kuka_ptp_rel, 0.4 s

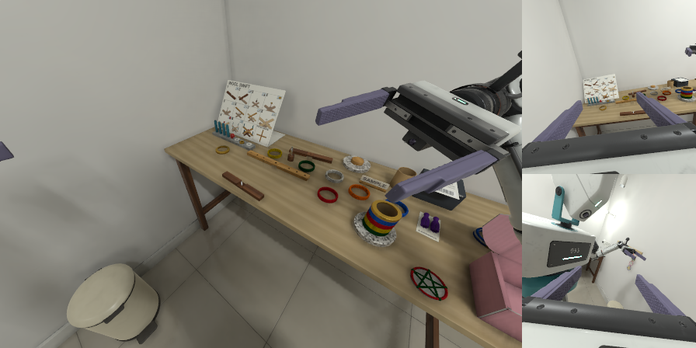R joints 54 40 -20 100 -38 90 -58, 352 -101 390, -41 91 -11, 88 42 21, 128. L joints -34 51 80 116 124 -67 142, 373 454 371, 86 -49 -11, -50 -87 -5, 128. Torso joints 300. Base. Head 4 39. Camera 155 6 500, 77 5 -63, 7 -100 0

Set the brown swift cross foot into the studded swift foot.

R: PTP_REL {A1 0.11, A2 -0.02, A3 -0.07, A4 -0.18, A5 -0.02, A6 0.12, A7 0.06}
L: PTP_REL {A1 0.02, A2 0.12, A3 -0.57, A4 0.00, A5 -0.17, A6 0.45, A7 -0.07}
SET_base({forward 8.0, left 0.3, turn_left 2.45})
